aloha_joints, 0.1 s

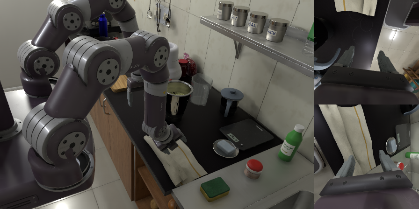R joints -21 39 44 94 0 -36 112, 478 -28 108, 57 22 -79, 82 -8 57, 73. L joints 11 41 19 100 0 20 79, 439 260 147, 0 0 -100, -100 1 0, 70. Torso joints 884. Base. Camera 56 -612 789, 40 72 -57, 89 -45 6
[0.185, 0.724, 0.332, 1.740, -0.001, 0.348, 1.377, 0.75, -0.368, 0.687, 0.767, 1.647, -0.004, -0.625, 1.949, 0.77, 0.884, 0.000, 0.000, 0.000]

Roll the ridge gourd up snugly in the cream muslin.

[0.184, 0.723, 0.333, 1.741, -0.004, 0.347, 1.381, 0.75, -0.408, 0.706, 0.833, 1.628, -0.014, -0.850, 1.993, 0.88, 0.884, 0.000, 0.000, 0.000]
